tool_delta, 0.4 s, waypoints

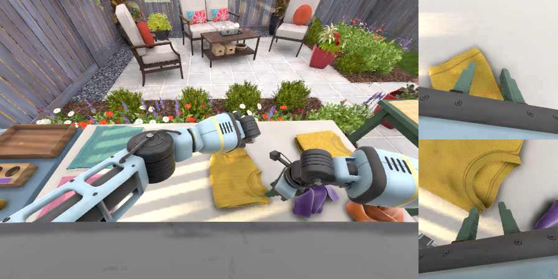R 231 527 183, -18 98 7, 66 7 75, 36. L 131 543 417, 1 90 43, 100 0 -1, 45. Base. Head 0 52. Camera 1362, 0 78 62, 100 0 0

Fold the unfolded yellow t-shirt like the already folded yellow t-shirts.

R500497500505505467497 L498500504 B500500500 E501500
